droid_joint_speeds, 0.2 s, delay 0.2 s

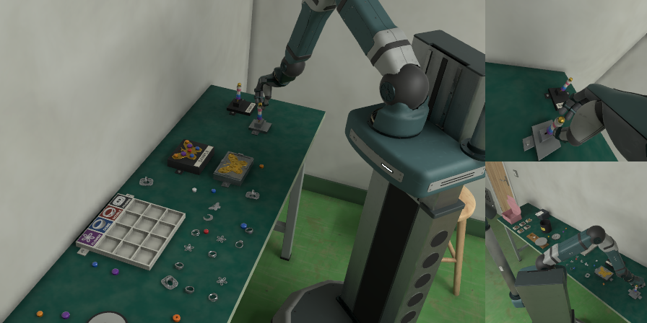R joints 87 54 106 -18 14, 116 -571 105, 15 -3 -99, -14 -99 1, 24, tips 15 27 124, 24 67 125, 6 66 125. Torso joints 777. Base. Camera 965 846 1083, -39 -70 -60, -89 45 6

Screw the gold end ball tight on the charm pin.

[-0.09, 0.00, 0.08, -0.23, -1.28, 0.75, 0.000, 0.000, 0.000, 0.000, 0.000, 0.000, 0.000, 0.000, 0.000, 0.000, 0.000, 0.000, 0.00]
